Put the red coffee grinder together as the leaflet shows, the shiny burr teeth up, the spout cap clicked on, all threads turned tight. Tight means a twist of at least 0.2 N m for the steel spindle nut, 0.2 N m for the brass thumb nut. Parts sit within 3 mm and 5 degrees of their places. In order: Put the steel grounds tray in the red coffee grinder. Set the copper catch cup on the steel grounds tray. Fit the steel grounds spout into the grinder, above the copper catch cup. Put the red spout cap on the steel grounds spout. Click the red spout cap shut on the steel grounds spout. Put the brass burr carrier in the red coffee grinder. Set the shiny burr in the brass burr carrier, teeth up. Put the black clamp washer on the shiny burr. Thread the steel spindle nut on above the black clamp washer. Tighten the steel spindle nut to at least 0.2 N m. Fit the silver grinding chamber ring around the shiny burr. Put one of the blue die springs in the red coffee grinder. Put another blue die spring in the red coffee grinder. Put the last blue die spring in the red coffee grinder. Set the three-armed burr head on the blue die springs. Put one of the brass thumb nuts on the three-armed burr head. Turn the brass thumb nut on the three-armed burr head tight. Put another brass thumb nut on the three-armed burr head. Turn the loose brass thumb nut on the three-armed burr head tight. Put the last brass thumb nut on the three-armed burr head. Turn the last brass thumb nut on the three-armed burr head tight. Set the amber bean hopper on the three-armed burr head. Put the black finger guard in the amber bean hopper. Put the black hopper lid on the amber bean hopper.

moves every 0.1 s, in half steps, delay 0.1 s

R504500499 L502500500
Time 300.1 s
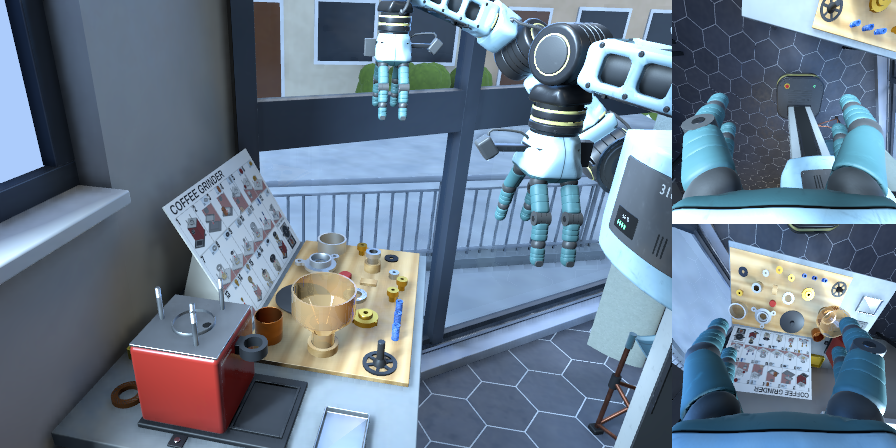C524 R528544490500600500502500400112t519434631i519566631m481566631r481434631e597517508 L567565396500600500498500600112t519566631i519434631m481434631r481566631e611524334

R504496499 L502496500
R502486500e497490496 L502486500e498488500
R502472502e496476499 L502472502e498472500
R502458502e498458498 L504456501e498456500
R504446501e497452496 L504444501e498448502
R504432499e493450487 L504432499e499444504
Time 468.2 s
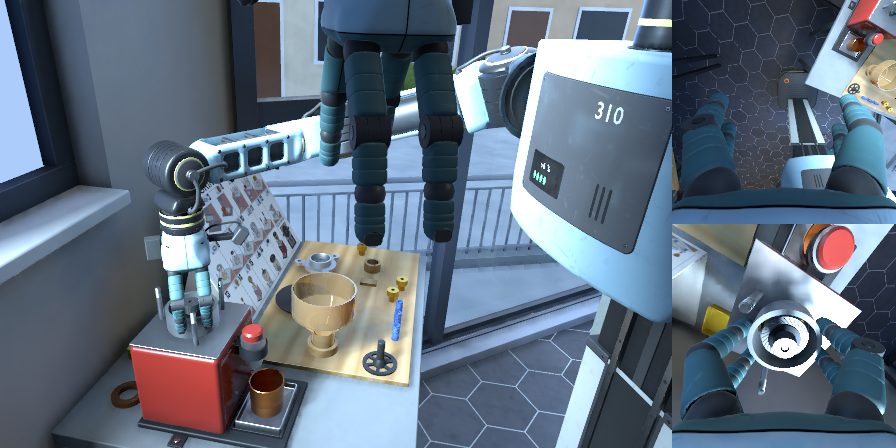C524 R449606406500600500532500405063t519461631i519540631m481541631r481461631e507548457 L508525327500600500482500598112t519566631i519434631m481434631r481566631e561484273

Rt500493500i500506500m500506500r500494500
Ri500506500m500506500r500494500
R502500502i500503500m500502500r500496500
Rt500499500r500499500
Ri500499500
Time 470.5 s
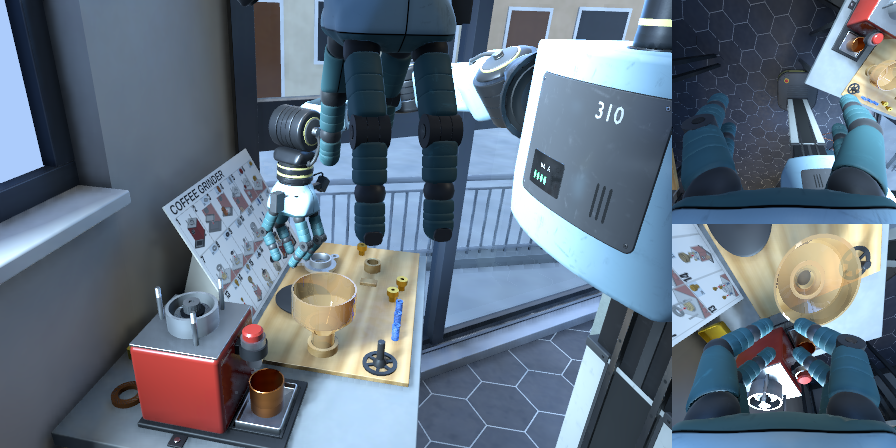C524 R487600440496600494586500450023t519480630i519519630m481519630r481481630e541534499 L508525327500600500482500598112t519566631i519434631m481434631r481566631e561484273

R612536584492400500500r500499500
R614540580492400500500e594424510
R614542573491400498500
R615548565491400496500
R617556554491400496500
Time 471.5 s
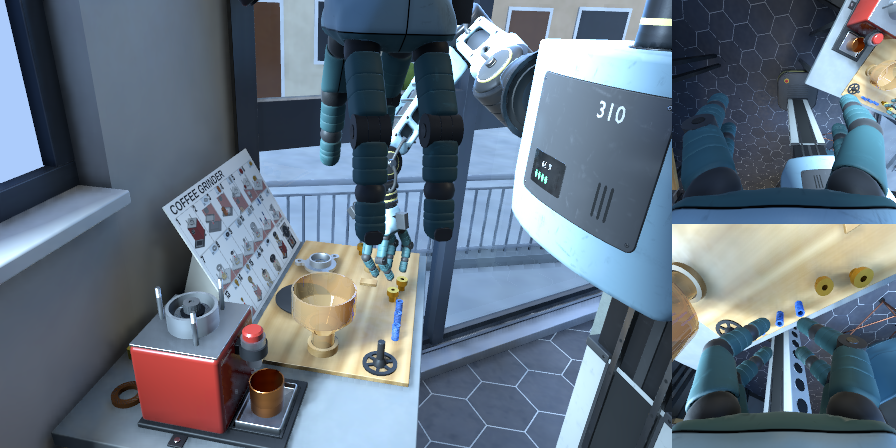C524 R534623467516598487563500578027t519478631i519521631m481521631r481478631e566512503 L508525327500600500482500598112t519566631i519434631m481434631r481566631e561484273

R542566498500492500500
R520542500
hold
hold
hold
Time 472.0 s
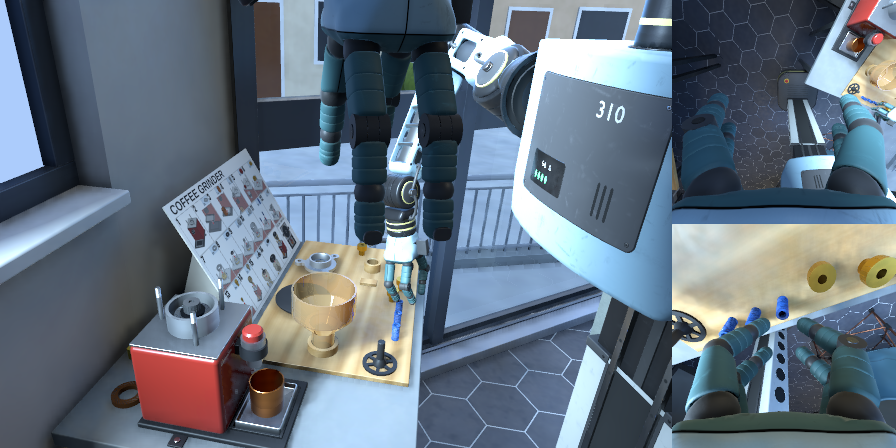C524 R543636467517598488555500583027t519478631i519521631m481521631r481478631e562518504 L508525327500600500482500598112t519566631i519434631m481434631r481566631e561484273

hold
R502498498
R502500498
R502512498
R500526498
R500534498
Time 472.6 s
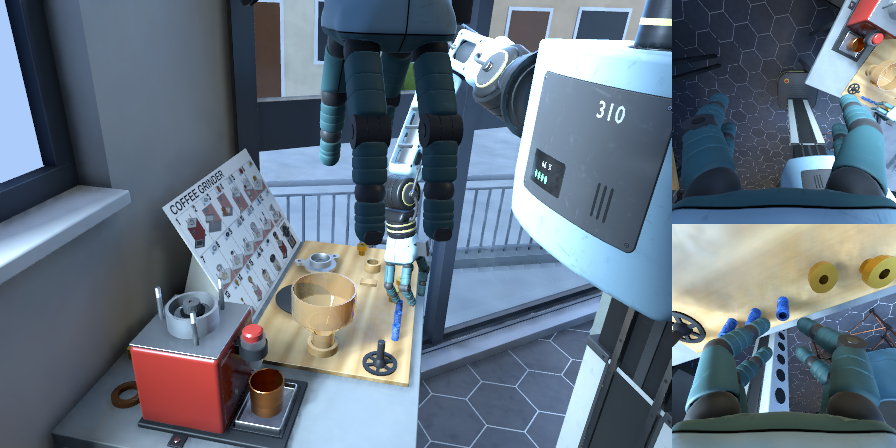C524 R543637467517598488555500583027t519478631i519521631m481521631r481478631e561518504 L508525327500600500482500598112t519566631i519434631m481434631r481566631e561483273

R499534496
R502522498
hold
hold
R502500498t500506500i500494500m500494500r500506500
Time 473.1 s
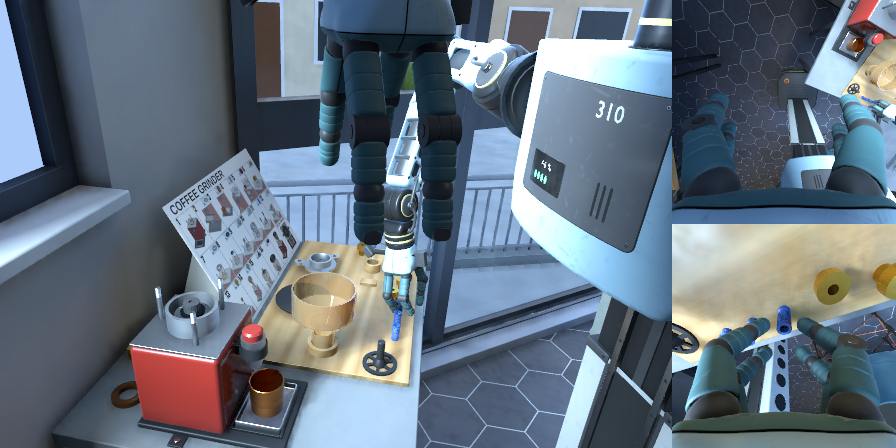C524 R543642467517598488555500583027t519478631i519521631m481521631r481478631e559523504 L508525327500600500482500598112t519566631i519434631m481434631r481566631e561484273

Rt500503499i500498499m500498499r500502499
Rt500505498i500492498m500492498r500507498
Rt500505500i500495500m500495500r500504500
Rt500503501r500503501
Rt500503501i500497501m500497501r500502501
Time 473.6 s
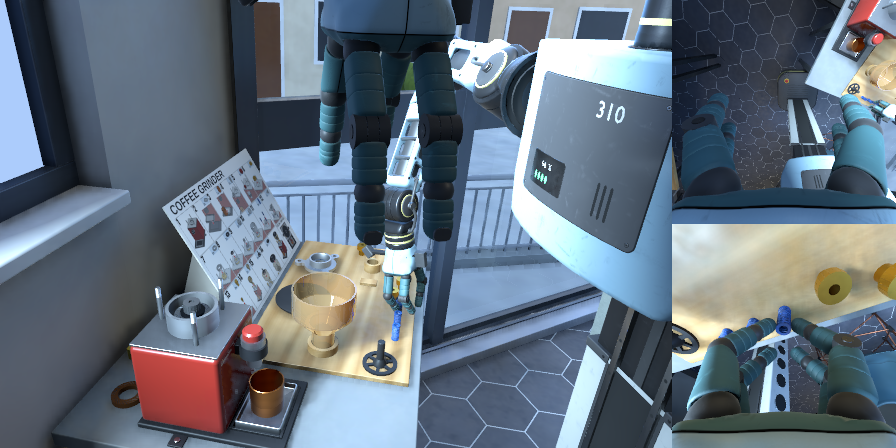C524 R543642467517598488555500583013t519485630i519514631m481515630r481485630e558523504 L508525327500600500482500598112t519566631i519434631m481434631r481566631e561484273

Rt500504500i500501500m500496500r500504500
Rt500501500i500499500m500499500r500501500
Rt500503498i500493497m500495498r500504498
Ri500491497m500495498r500504498
R502496500t500504498i500491497m500495498r500505498
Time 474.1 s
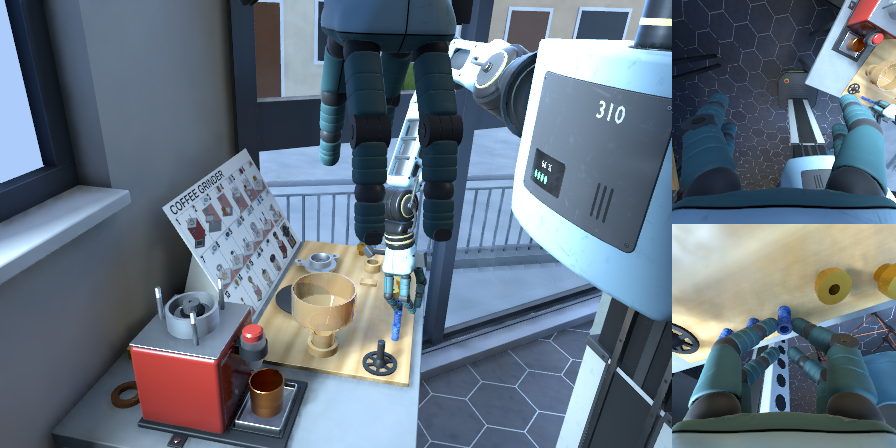C524 R543642467517598488555500583012t519487631i519514631m481511631r481487630e558523504 L508525327500600500482500598112t519566631i519434631m481434631r481566631e561484273

R502486500
R502472500t500505499i500493498
R502464500
R502464500
R504476497
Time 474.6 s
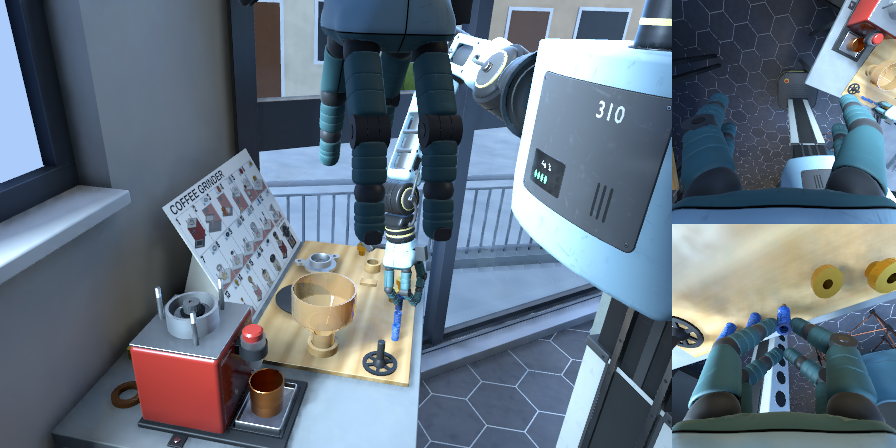C524 R543638467517598488555500583010t519487631i519513631m481507629r481492629e560520504 L508525327500600500482500598112t519566631i519434631m481434631r481566631e561483273

hold
hold
R502498500
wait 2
R485470497
R464444495e524478499
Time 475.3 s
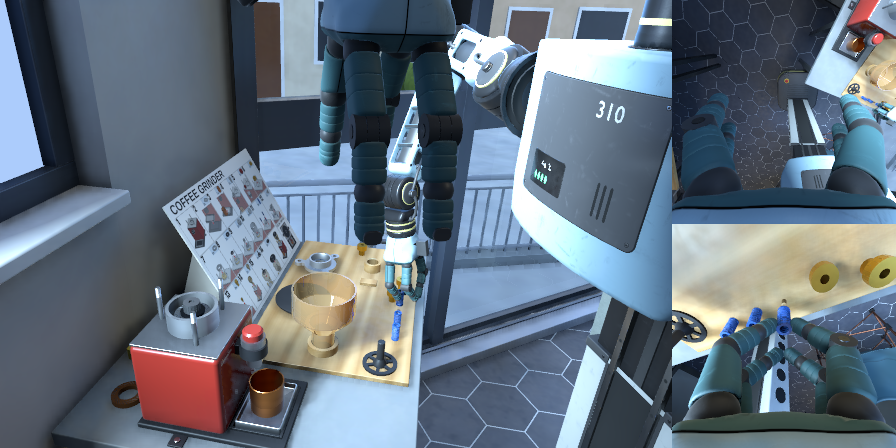C524 R543636467517598488555500583010t519487631i519513631m481507629r481492629e561518504 L508525327500600500482500598112t519566631i519434631m481434631r481566631e561483273

R435424492500498500500
R412420489500492500500
R393424486500474500500
R383428484500456500500
R378434483500444500500
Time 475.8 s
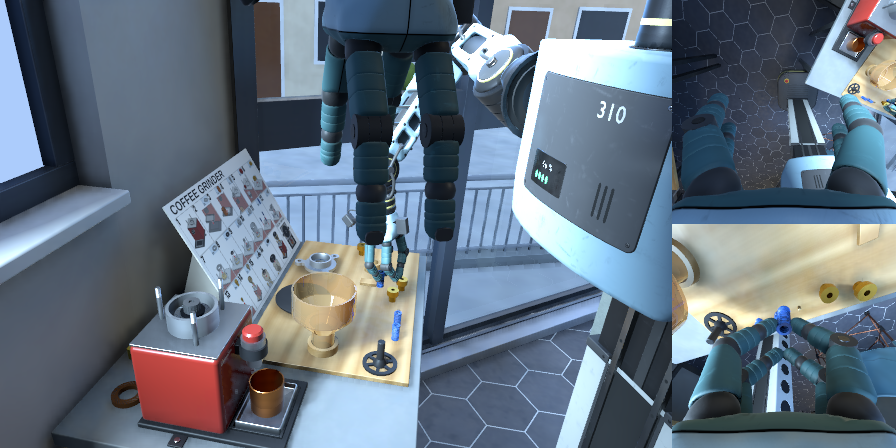C524 R529622465518598490551500586010t519487631i519513631m481507629r481492629e564515504 L508525327500600500482500598112t519566631i519434631m481434631r481566631e561484273

R378436479500440500500
R380436471500438500500
R382438462500438502500
R386438451500438502500
R390440440500438502500
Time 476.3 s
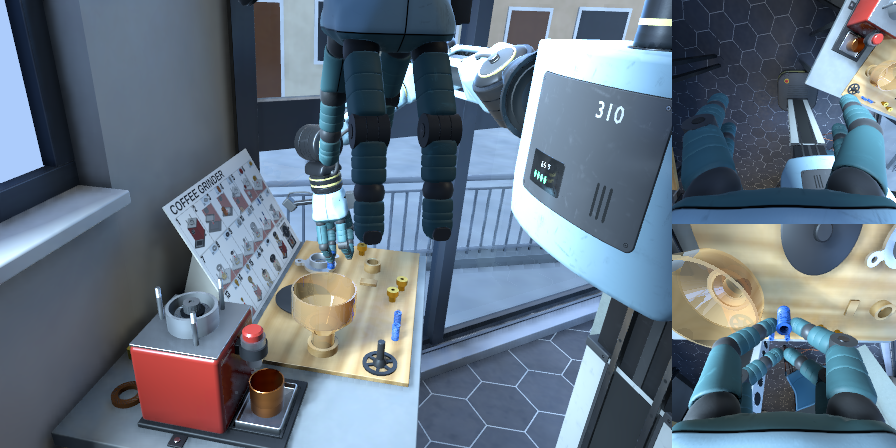C524 R504609461521598498511500599010t519487631i519513631m481507629r481492629e551527502 L508525327500600500482500598112t519566631i519434631m481434631r481566631e561484273

R396440429502438502500
R403442419502438502500e392548436
R411446410502438502500
R416448402500440502500
R423450397500452502500
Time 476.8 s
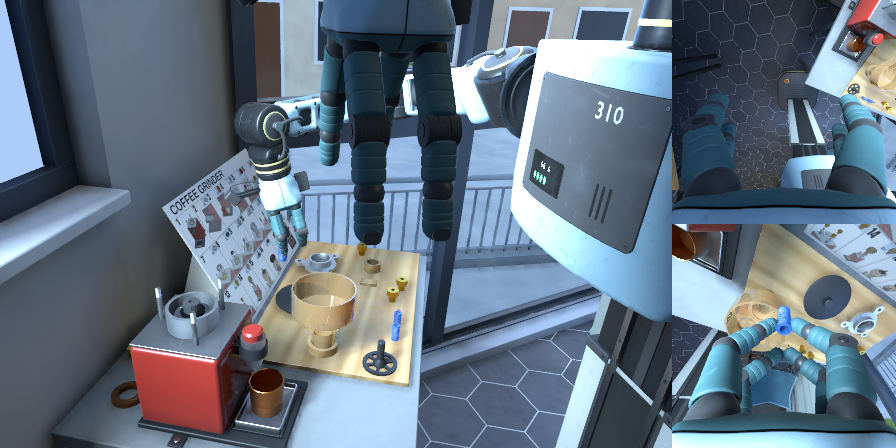C524 R484598448520598506471500596010t519487631i519513631m481507629r481492629e530539491 L508525327500600500482500598112t519566631i519434631m481434631r481566631e561484273

R426452392500464502500e408500404
R430458395500480502500e416478404
R434468403e427468406
R451488428e449476428
R471508455
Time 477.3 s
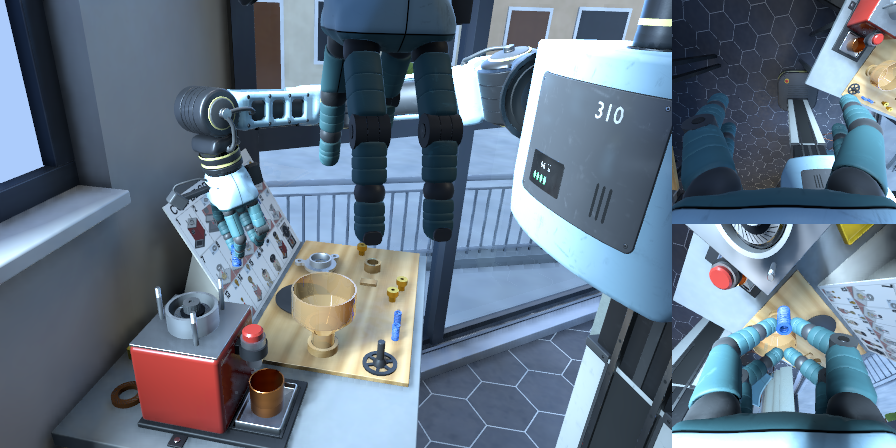C524 R466588424518598512444500583010t519487631i519513631m481507629r481492629e511538471 L508525327500600500482500598112t519566631i519434631m481434631r481566631e561483273

R488516480
hold
hold
R502500502
hold
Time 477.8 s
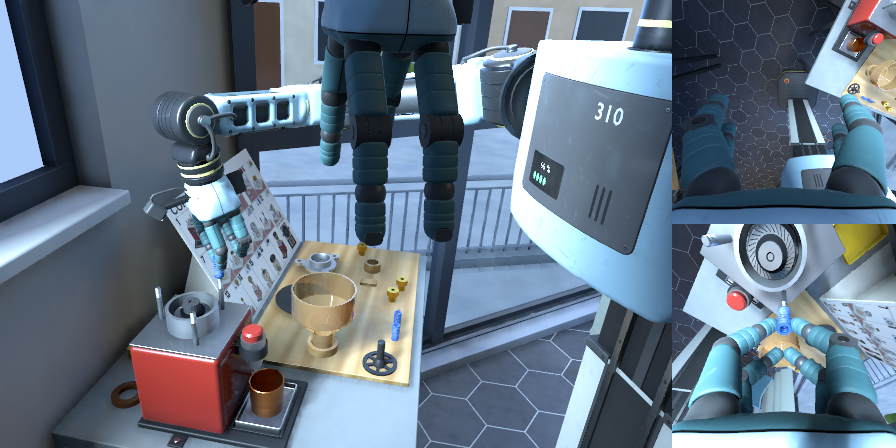C524 R462589419517598512444499583010t519487631i519513631m481507629r481492629e507538465 L508525327500600500482500598112t519566631i519434631m481434631r481566631e561484273

hold
R502500502
R504502501
R504506501
R504510501
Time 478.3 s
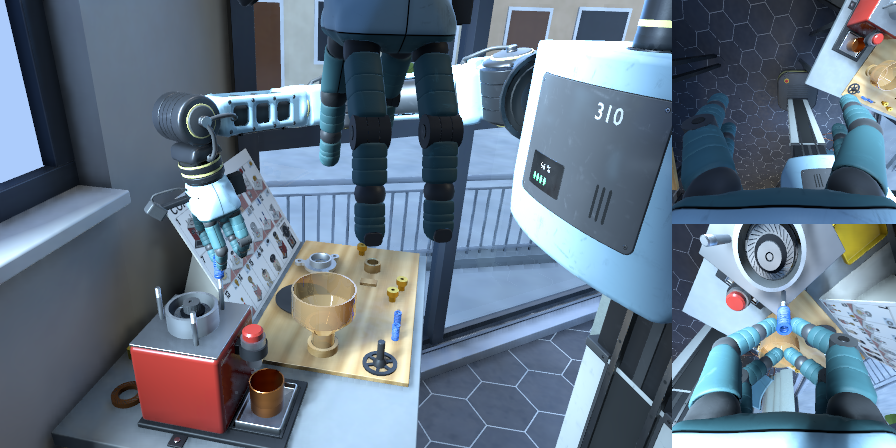C524 R462589419516598512444499583010t519487631i519513631m481507629r481492629e508538466 L508525327500600500482500598112t519566631i519434631m481434631r481566631e561484273

R502514502
R502514502
R502510500
hold
hold
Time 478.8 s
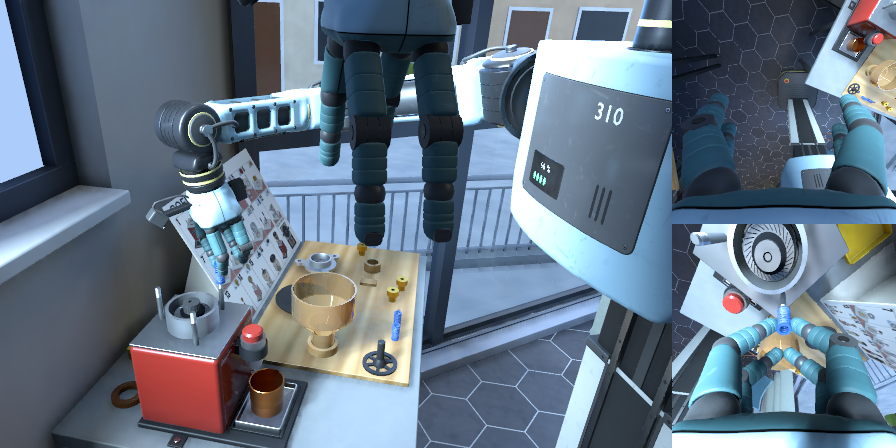C524 R462592419517598512444499583010t519487631i519513631m481507629r481492629e508539466 L508525327500600500482500598112t519566631i519434631m481434631r481566631e561484273

hold
R502518500t500506498i500488495m500496498r500504499
R502536500t500513495i500478490m500486493r500514494
R502552502t500520490i500468481m500476485r500523486
R502554502t500521489i500467480m500476485r500524485
R502546502i500469481r500523486
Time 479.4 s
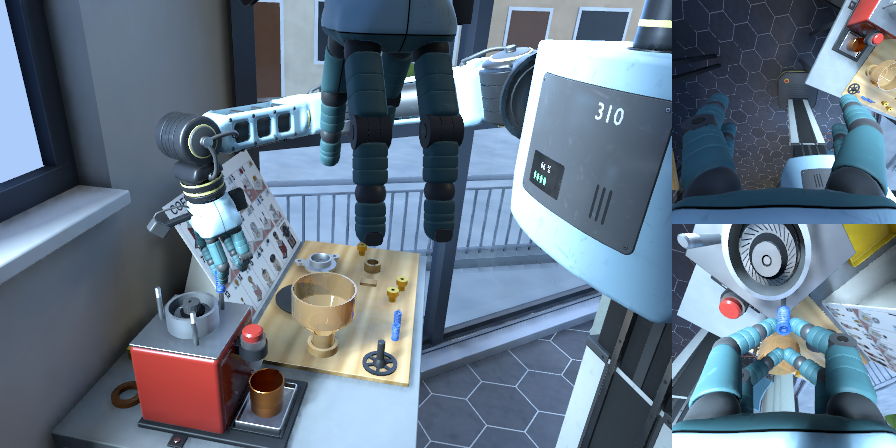C524 R462597419517598512444500583008t519488631i519512631m481505628r481494628e508540465 L508525327500600500482500598112t519566631i519434631m481434631r481566631e561484273

R504534499t500515493i500476487m500483490r500517490
R504520499t500505498i500491496m500494497r500506497
Rt500499500i500501500m500501500r500499500
Rt500497500i500503500m500503500r500497500
Rt500495500i500504500m500505500r500495500
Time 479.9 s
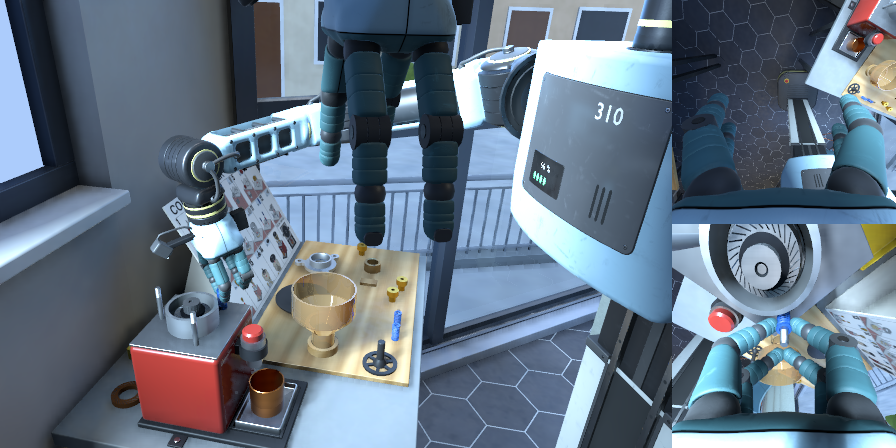C524 R462604419517598512444499583010t519487631i519513631m481506628r481493628e508543465 L508525327500600500482500598112t519566631i519434631m481434631r481566631e561484273

Rt500494500i500505499m500509501r500492501
Rt500496500i500504500m500509502r500492502
Rt500499500m500508502r500493502
hold
Rm500503501r500497501
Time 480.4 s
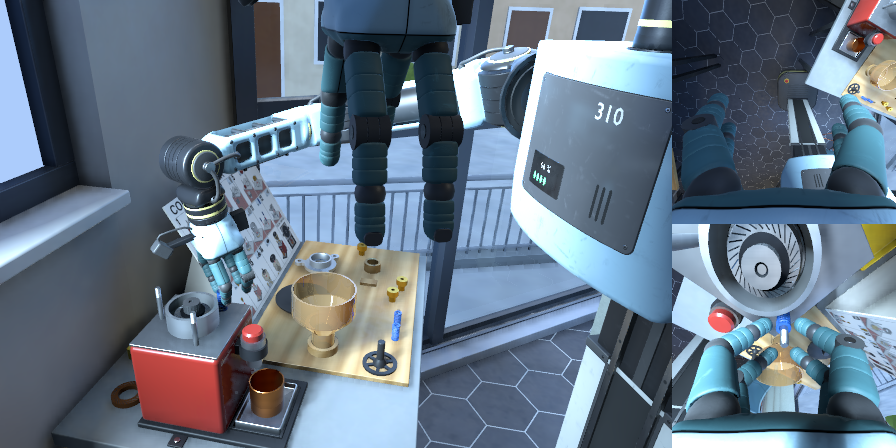C524 R462604419516598512444499583022t519481631i519519631m481516630r481484630e509543465 L508525327500600500482500598112t519566631i519434631m481434631r481566631e561484273

hold
hold
R502472502m500501500
R502444502t500497500i500503500m500503500r500497500
R507420505m500503500
R516416511i500502500
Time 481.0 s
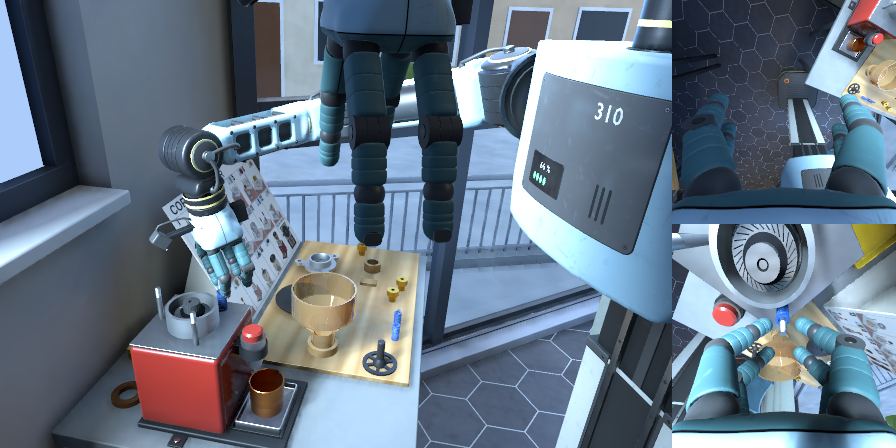C524 R462599419516598512444499583024t519480631i519520631m481520631r481480631e508542465 L508525327500600500482500598112t519566631i519434631m481434631r481566631e561484273

R543432534500502500500
R573454559500506500500
R595486579500520500500
R603512588500536498500
R605532587501548496500
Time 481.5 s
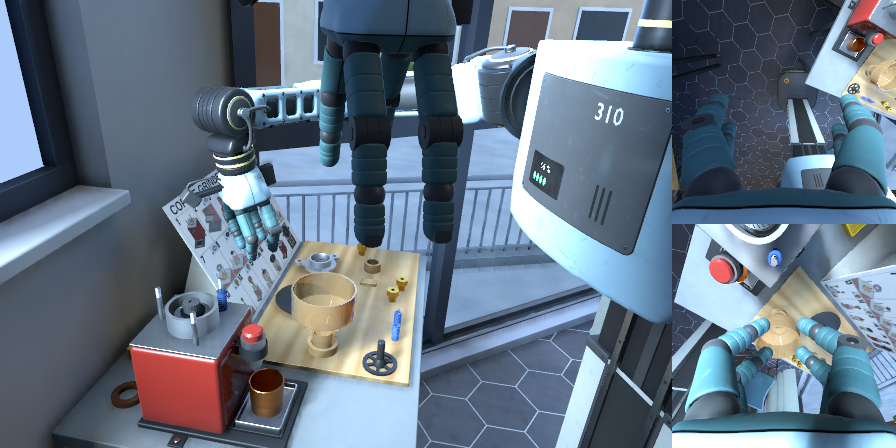C524 R473589429515598510450499586027t519478631i519521631m481521631r481479631e515537478 L508525327500600500482500598112t519566631i519434631m481434631r481566631e561484273

R604542585501552496500
R604548583499554496500
R604550582499554496500
R605554579500556498500
R607556577500556498500
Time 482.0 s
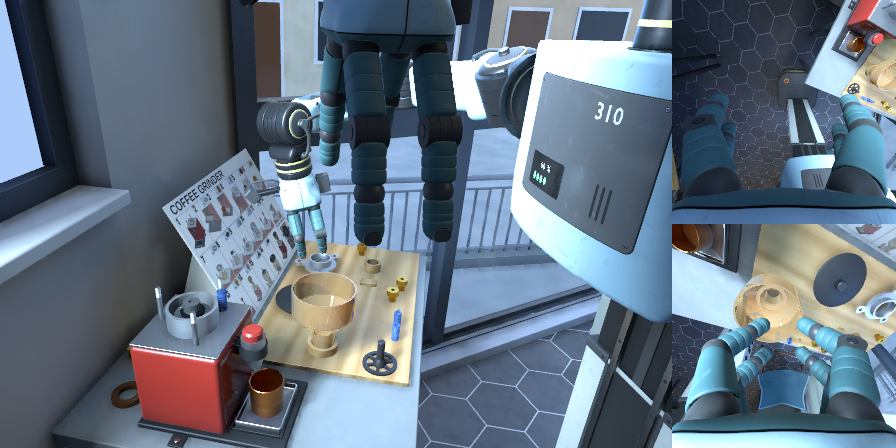C524 R494598447519598503485500599027t519478631i519521631m481521631r481479631e536534496 L508525327500600500482500598112t519566631i519434631m481434631r481566631e561484273

R610558570500554498500
R610560562500554498500
R612564549500554498500
R613568535500554498500
R612574511500554498500
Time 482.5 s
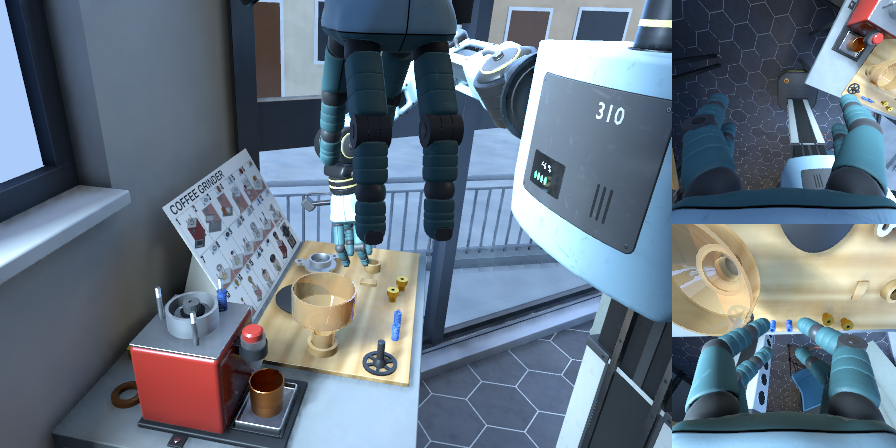C524 R517612461520598495525500597027t519478631i519521631m481521631r481479631e558523504 L508525327500600500482500598112t519566631i519434631m481434631r481566631e561484273

R609578487500552500500
R600582470500542500500
R587582465500530500500
R562574472
R539562480
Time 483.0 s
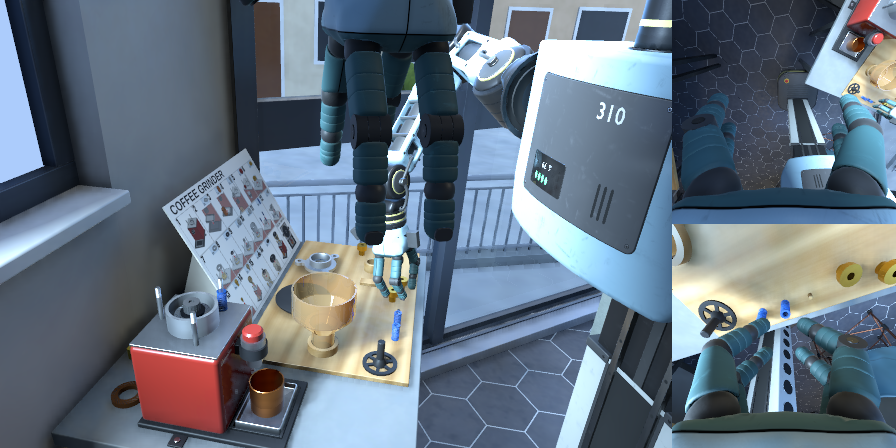C524 R537629458518598489554499584027t519478631i519521631m481521631r481479631e563519504 L508525327500600500482500598112t519566631i519434631m481434631r481566631e561484273

R518540490498502500500
hold
hold
R502500500
hold
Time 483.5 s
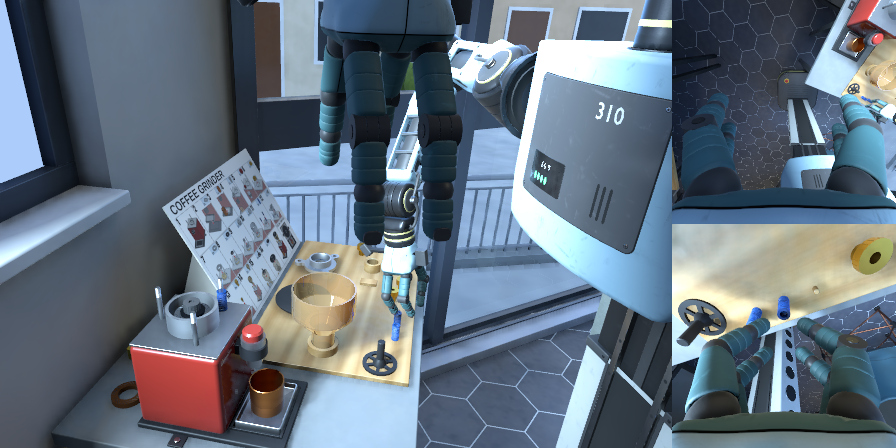C524 R541636456517598488555500583027t519478631i519521631m481521631r481479631e559524504 L508525327500600500482500598112t519566631i519434631m481434631r481566631e561484273

hold
hold
hold
R500500498
hold
hold
R502498498
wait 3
R502512500
R502526500
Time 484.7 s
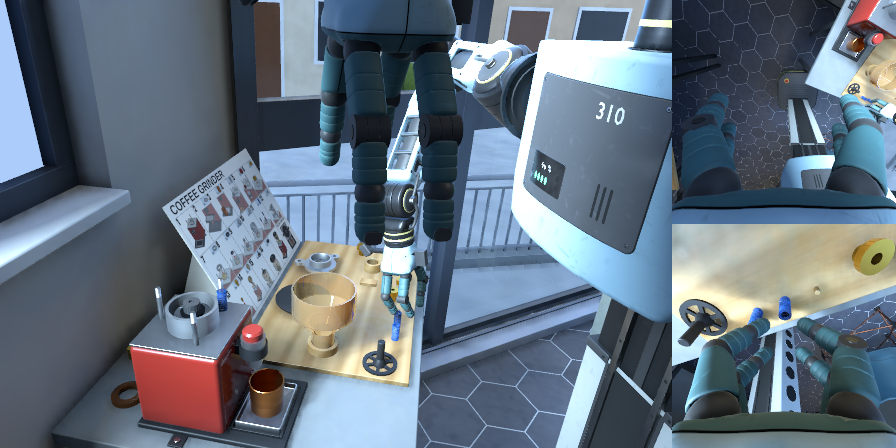C524 R540636456517598488555500583027t519478631i519521631m481521631r481479631e559524504 L508525327500600500482500598112t519566631i519434631m481434631r481566631e561484273

R504534499
R504534499
R502524502
R502512500
hold
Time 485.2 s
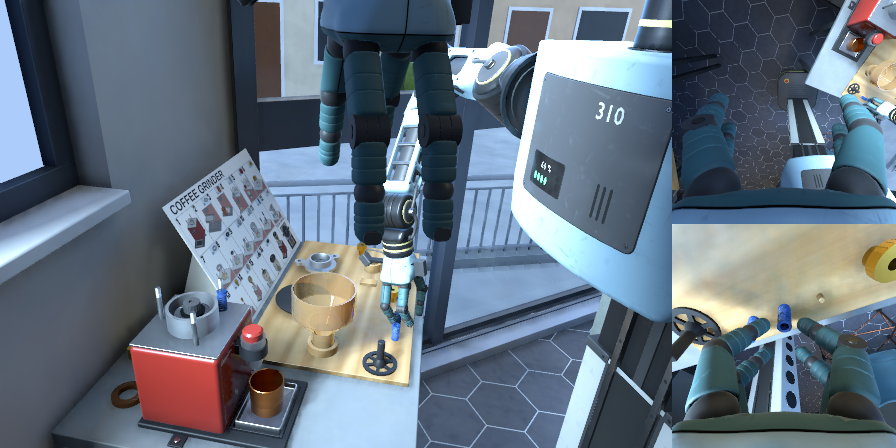C524 R541642456518598488555500583027t519478631i519521631m481521631r481479631e556528503 L508525327500600500482500598112t519566631i519434631m481434631r481566631e561484273

Rt500505500i500494500m500495500r500505500
Rt500511500i500489500m500489500r500511500
Rt500502501i500498500m500498500r500502500
Rt500503499i500493498m500493498r500507498
Rt500501500i500498500m500499500r500501500
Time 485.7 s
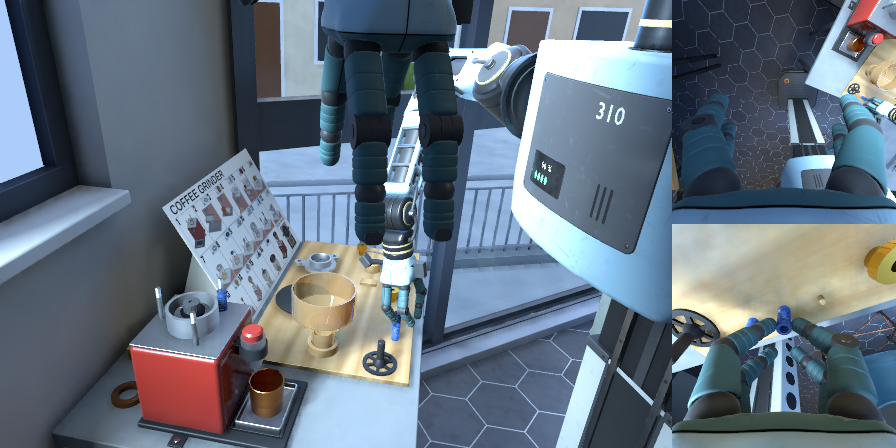C524 R541642456517598488555500583013t519485631i519515631m481515631r481485631e556529503 L508525327500600500482500598112t519566631i519434631m481434631r481566631e561484273

Rt500505498i500493498m500494498r500506498
R502496500t500505499i500494498m500495499r500505499
R502486500t500504499
R502472500i500494498
R502464500
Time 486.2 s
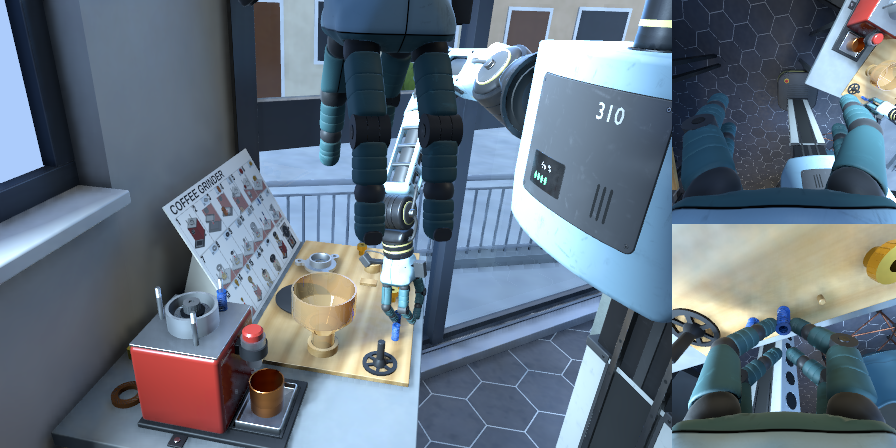C524 R541642456517598488555500583011t519486631i519513631m481509629r481491629e556528503 L508525327500600500482500598112t519566631i519434631m481434631r481566631e561484273

R502464500
R502476500
R502488498
hold
hold
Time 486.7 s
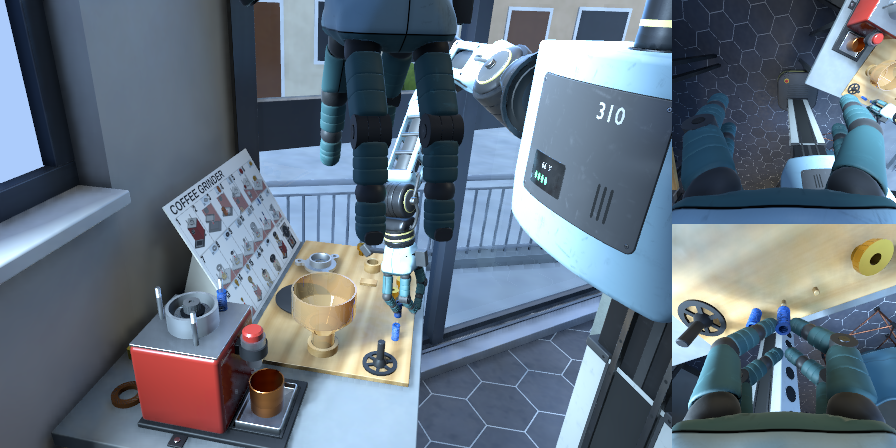C524 R541636456517598488555500583011t519486631i519513631m481508629r481492629e559524504 L508525327500600500482500598112t519566631i519434631m481434631r481566631e561484273

hold
hold
R476486513502518500500
R448474527502536500500e517488503
R414468541500554502500
R396472551500562502500
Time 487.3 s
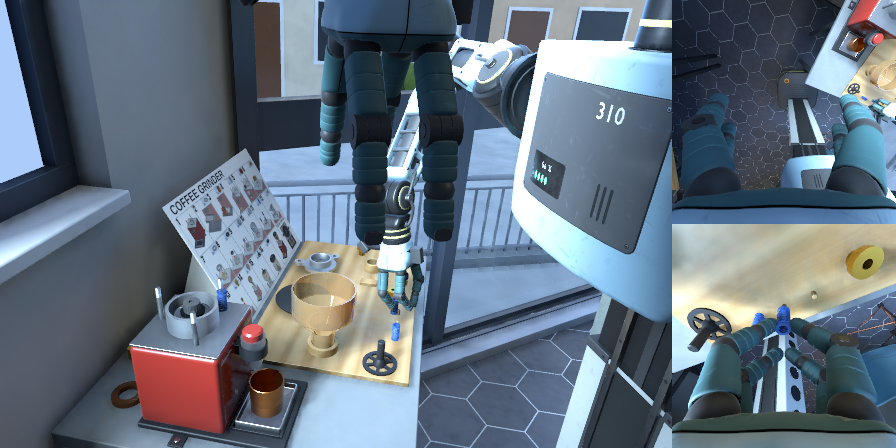C524 R537634458517598488562499578011t519486631i519513631m481508629r481492629e560523504 L508525327500600500482500598112t519566631i519434631m481434631r481566631e561484273

R385476555500568502500
R380478552500570502500
R378476540500570502500
R377472526500570502500
R377464506500570502500
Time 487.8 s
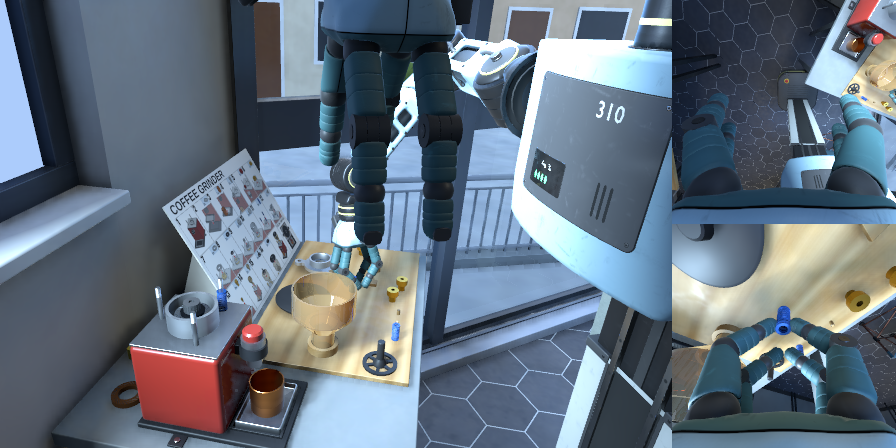C524 R513629468508598481591500540011t519486631i519513631m481508629r481492629e559524504 L508525327500600500482500598112t519566631i519434631m481434631r481566631e561484273

R379458485502570502500
R383452466502570502500
R390448450502570502500
R396446437500570502500
R402444428500570502500
